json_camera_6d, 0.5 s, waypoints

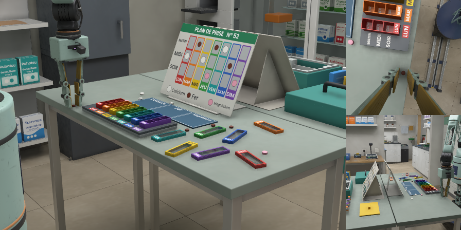R -375 -55 1922, 1 95 30, -79 19 -58, 28. Base. Camera 546, -1 -95 -30
{"arm": {"position": [-0.375, -0.055, 1.922], "rotation": [0.612, 0.231, -0.756, -0.791, 0.192, -0.581], "gripper": 0.028}, "base": [0.000, 0.000, 0.000]}

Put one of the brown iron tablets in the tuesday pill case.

{"arm": {"position": [-0.375, -0.055, 1.922], "rotation": [0.609, 0.234, -0.758, -0.793, 0.188, -0.580], "gripper": 0.013}, "base": [0.000, 0.000, 0.000]}
